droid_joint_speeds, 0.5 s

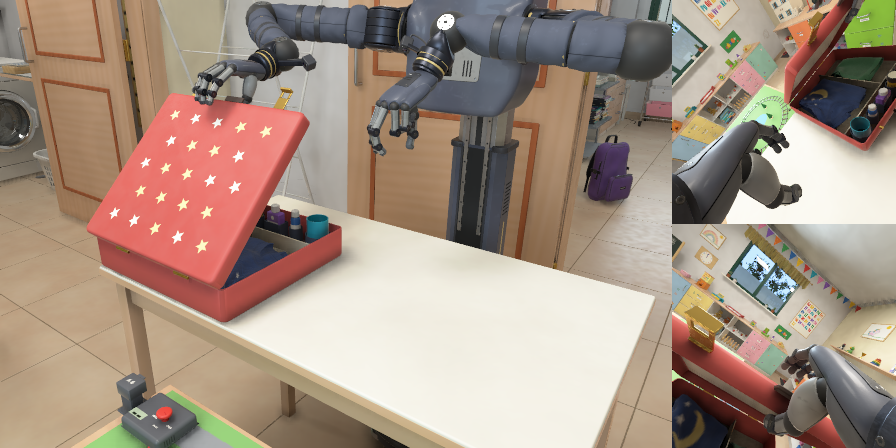R joints 103 70 -112 125 8 -54 93, 592 -278 324, 61 0 -79, 79 0 61, 71, tips 15 4 124, 21 89 126, 4 90 126, -13 90 121, -28 92 108. L joints 90 38 -86 124 58 -78 67, 475 54 277, 0 0 -100, -93 36 0, 55, tips 15 -12 125, 24 -81 125, 6 -82 125, -10 -41 66, -22 -39 59. Torso joints 713. Base. Camera 1341 560 533, -74 -55 -38, -60 80 0

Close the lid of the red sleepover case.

[-0.12, 0.07, -0.01, 0.11, -0.22, -0.05, 0.11, 0.26, -0.001, 0.000, 0.002, 0.000, 0.000, 0.000, 0.000, 0.000, 0.000, 0.000, 0.000, 0.000, 0.000, 0.000, 0.000, 0.00, 0.00, 0.00, 0.00, 0.00, 0.00, 0.00, 0.43, 0.000, 0.000, 0.000, 0.000, 0.000, 0.000, 0.000, 0.000, 0.000, 0.000, 0.000, 0.000, 0.000, 0.000, 0.000, 0.000, 0.000, 0.000, 0.000]
